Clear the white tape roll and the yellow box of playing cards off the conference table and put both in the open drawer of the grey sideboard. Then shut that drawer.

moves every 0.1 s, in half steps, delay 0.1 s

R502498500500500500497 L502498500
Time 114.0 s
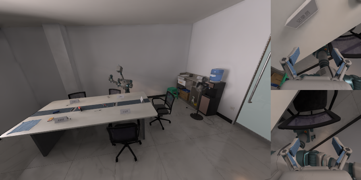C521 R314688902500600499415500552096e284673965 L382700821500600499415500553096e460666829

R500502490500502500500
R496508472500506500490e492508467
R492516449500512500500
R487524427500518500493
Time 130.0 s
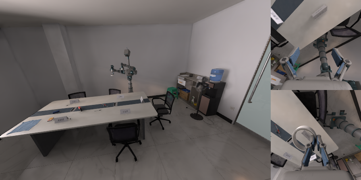C521 R347617860501600499549500587006e328594930 L420603817500600499413501550096e492584834

B476550508
B475552509
B473555509
B472558509
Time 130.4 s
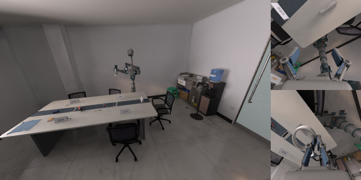C521 R374617856500600499547500588006e353594925 L449603815500600499412501548096e520584834

B471560509
B470561510
R503496503 B468563511
B468564511
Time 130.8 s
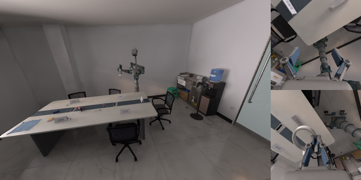C521 R406617852500600499544500590006e383594921 L482603813500600499411501545096e552584834

B468566510
B467567510
B466567511
B466568511
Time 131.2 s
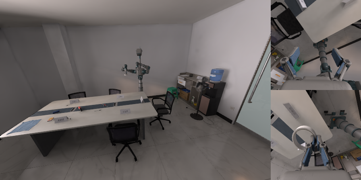C521 R437617849500600499542500591006e407594918 L513603813500600499410501543096e578584836

B466569511
B466569511
B467568511
B467568511
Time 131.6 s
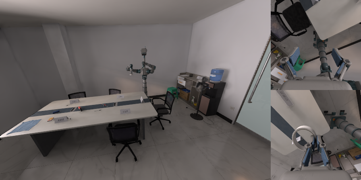C521 R478617847500600499538501592006e449594915 L556603813500600499408501539096e624584839

L501498502 B467567511
B467566511
B468564510
B469563510
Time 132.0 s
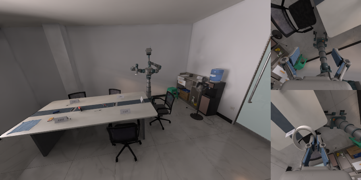C521 R513617846500600499535500594006e482594913 L592603815500600499407501536096e659584843

B470561510
B471560510
B471558509
B473555509
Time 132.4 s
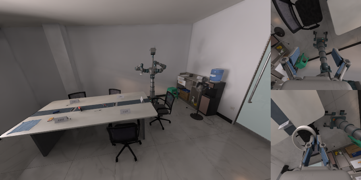C521 R541617846500600499533501594006e504594912 L620603817500600499406500534096e683584846

B474553509
B476550508
B477547507
B479543507
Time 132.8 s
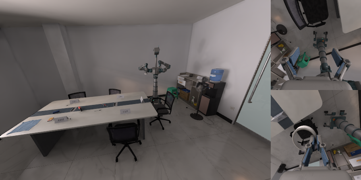C521 R569616847500600499531501595006e531594912 L649603820500600499405500531096e711584851

B480540507
B482537506
B483534505
B485530505
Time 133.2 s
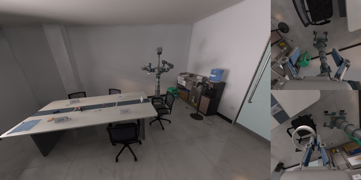C521 R591617849500600499529501596006e555594913 L672603823500600499404500529096e736584856

B488525504
B490522504
B491518503
B493514502
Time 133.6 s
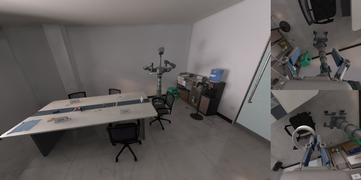C521 R602616849500600499527501596006e564594913 L683603825500600499404500528096e746584858

B495509502
B497505501
B499503501
B501507503
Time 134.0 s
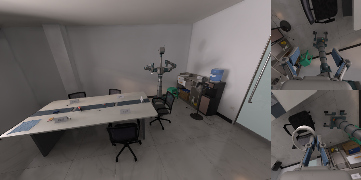C521 R607616850500600499527501596006e569594914 L688603826500600499404500528096e751584859

B502516506
B503526510
R519494498501500502500 B503536514
B503545518
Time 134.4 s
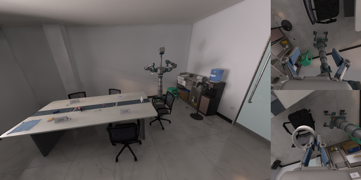C521 R615617845502600499524500597006e581593906 L697603823502600499403502525096e765584858

B504553522
B505558524
B505561526
B504565528
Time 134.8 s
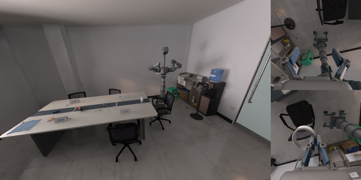C521 R651616831500600500517500599006e609593890 L734603815500600499402500518096e796585855

R495498505 B504567529
B505569529
B505569529
B505568528
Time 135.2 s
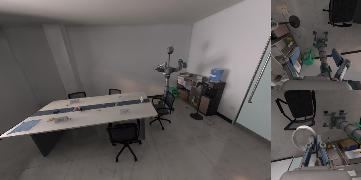C521 R689617819500600500509500600006e642594874 L773603810501600499400501510096e831584855

B504564527
B504559525
B504554523
B504547520
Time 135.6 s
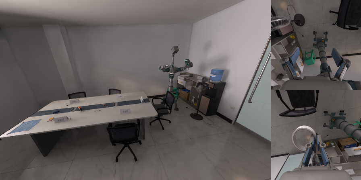C521 R721617812500600500502500600006e665594865 L806603808500600499400500503096e855584857

B503539517
B502530513
B502521509
B501511505
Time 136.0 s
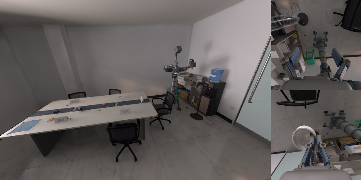C521 R743616808500600500497500600006e686594859 L828603809500600499400500498096e876584860

hold
hold
hold
hold
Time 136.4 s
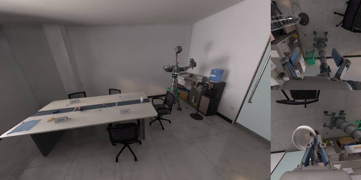C521 R743617808500600500497500600006e689594858 L828603809501600499400501498096e878584860

hold
hold
hold
hold
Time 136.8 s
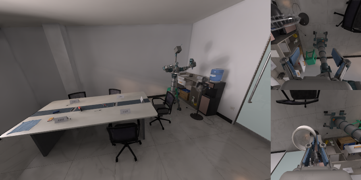C521 R744617808500600500497500600006e690594857 L829603809501600499400501498096e880584860

hold
hold
B501500500
B504500500
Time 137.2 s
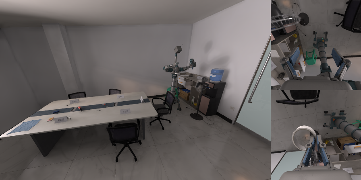C521 R744617808500600500497500600006e690594857 L829603809501600499400501498096e880584860

L501498502 B507500500
B511500500
B516501501
B520501501
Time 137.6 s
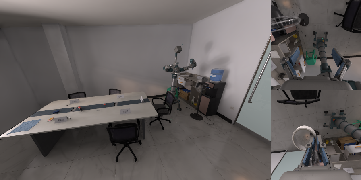C521 R744616804500600500497500600006e690594855 L829603806501600499400501498096e880584858

B524501500
B528500500
B531501501
B535501501
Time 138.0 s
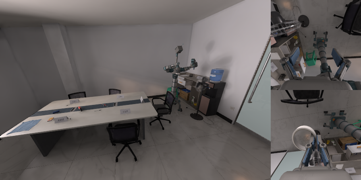C521 R745617793500600500497500600006e691594844 L830603795501600499400501497096e881584848

B539501501
B542501501
B545501501
B549501501
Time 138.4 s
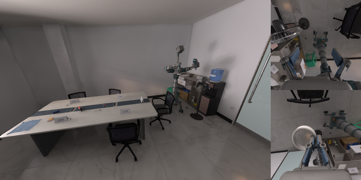C521 R746617776500600500496500600006e692594828 L831603778501600499400501497096e882584832

B552501501
B555501501
B558501502
B561502502
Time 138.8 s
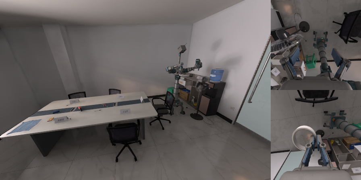C521 R748617750500600500496500600006e694594799 L833603752501600499400501497096e884584804

B562502501
B565502501
B567501502
B569501502
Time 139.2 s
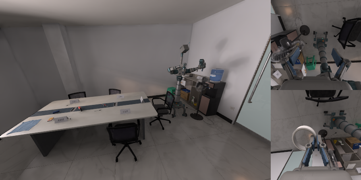C521 R750617726500600500496500600006e696594778 L835603728501600499400501496096e886584784

B570502502
B572502501
B574502501
B575502502
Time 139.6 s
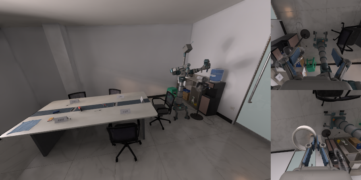C521 R754617691500600500495500600006e699594739 L838603694501600499400501496096e889584746

B575502502
B576501502
B577502502
B578502502
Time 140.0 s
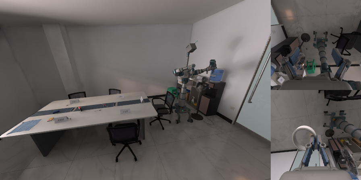C521 R756617662500600500494500600006e701594715 L841603665501600499400501495096e891584722

B576502502
B576502502
B576502501
B577502501
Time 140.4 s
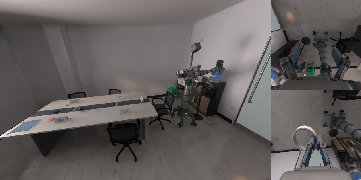C521 R760617629500600500494500600006e704594681 L844603633501600499400501495096e894584690

B576502502
B574502502
B572501502
B571501502
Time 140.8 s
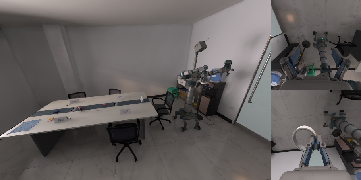C521 R764617592500600500493500600006e708594640 L849603596501600500400501494096e898584650

B569502502
B567502501
B565502501
B563501502
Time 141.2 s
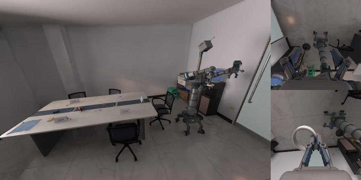C521 R767617563500600500493500600006e711594611 L851603568501600499400501494096e901584621

B561501502
B558501501
B556502501
B553501501
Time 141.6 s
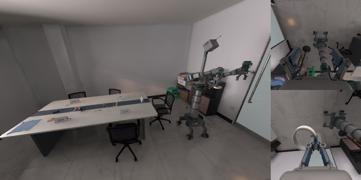C521 R770617538500600500492500600006e714594585 L854603543501600499400501493096e904584597

B549501501
B547501501
B543501501
B540501501
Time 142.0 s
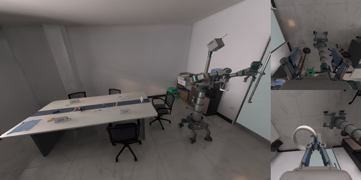C521 R772617520500600500492500600006e715594569 L857603525501600499400501493096e905584581

B536501501
B532501501
B528501501
B524501500
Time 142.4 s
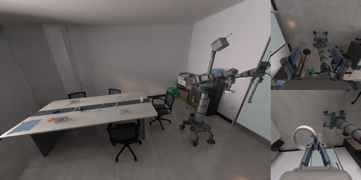C521 R774617503500600500492500600006e718594550 L859603508501600500400501493096e907584563

B521500500
B517500501
B513500501
B508500500
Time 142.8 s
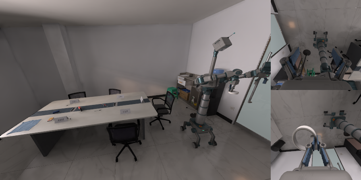C521 R775617495500600500492500600006e718594543 L860603501501600500400501493096e908584555

B504500500
B503500499
B505499496
B510498492
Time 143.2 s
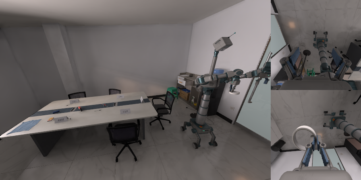C521 R775616495500600500492500600006e718594541 L859603500501600499400501493096e908584554

B516497488
B522496484
B527495480
B533494477
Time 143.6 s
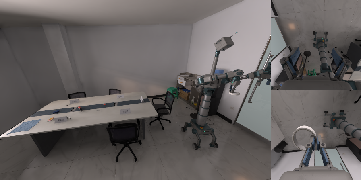C521 R769616488500600500496500600006e715594538 L854603491500600499400500497096e905584544

B538492473
B543491469
B547490465
B552489462
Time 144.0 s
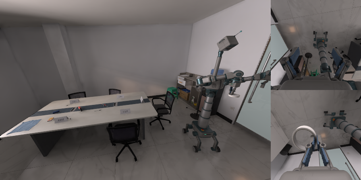C521 R756616476500600500505500600006e707594530 L840603471500600499400500505096e896584521

B555488460
B559488457
R497498503 B562487455
B565486453
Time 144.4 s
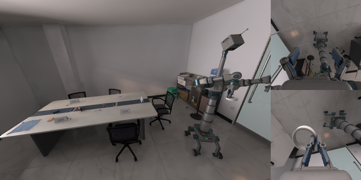C521 R731616457500600500519500598006e688594518 L814603440500600499402500519096e874584479

B567485451
B569484449
B571483448
B572483447
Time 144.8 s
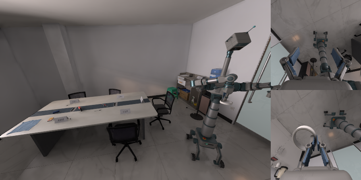C521 R706617444500600500531500595006e674594510 L786603416500600499405500532096e854584451

B573484446
B573484447
B573484447
B573483447
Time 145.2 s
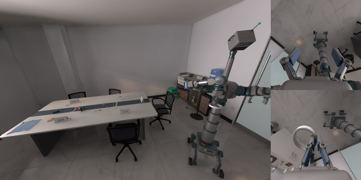C521 R668617430500600500548500588006e646594501 L742603389500600499413501549096e811584407

B571484447
B570484449
B568485450
B566485452
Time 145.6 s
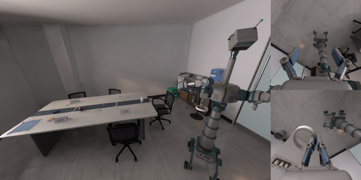C521 R639617425500600500559500581006e629594498 L706603374500600499420500560096e783584386

B564486453
B560487456
B557488458
B553488461
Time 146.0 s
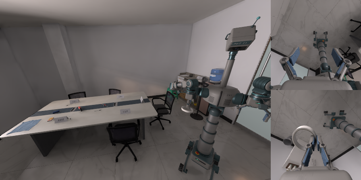C521 R609617424500600500570500572006e609594498 L668603364500600499429501570096e745584365

B549489464
B544491468
B540492471
B535493474
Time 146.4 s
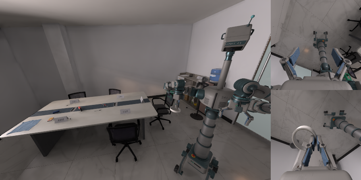C521 R585617426500600500577500564006e593594499 L639603360500600499437501577096e714584352

B530494478
B525496482
B519497486
B513498491
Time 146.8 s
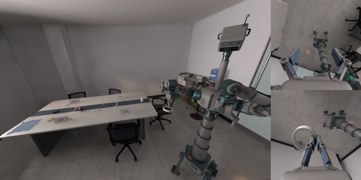C521 R571617429500600500581500559006e582594501 L619603359500600499442501581096e692584345

B508498495
hold
B502500499
B506500498
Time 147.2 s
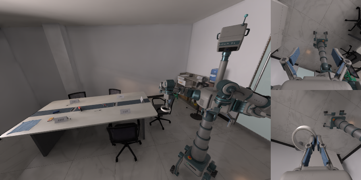C521 R569617429500600500581500558006e581594501 L617603359500600499443501582096e689584345

B511500497
B515499496
B520499494
B524499493
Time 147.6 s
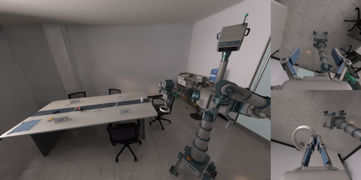C521 R565617427500600500582500557006e578594500 L612603357500600499444500583096e684584342

B528500492
B531499490
B535499489
B539499488
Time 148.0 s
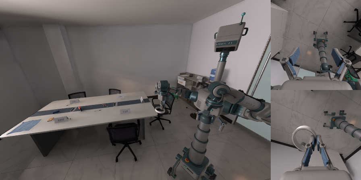C521 R552616424500600500584500554006e566594495 L597603352500600499446501584096e667584335

B543499487
B547498486
B550498486
B552498485
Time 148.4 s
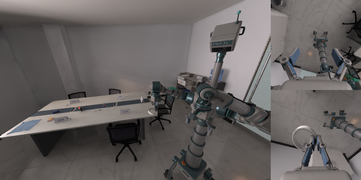C521 R534617419500600500586500551006e551594490 L576603345500600499450501586096e645584325

B555498483
B559498482
B561498482
B564498481
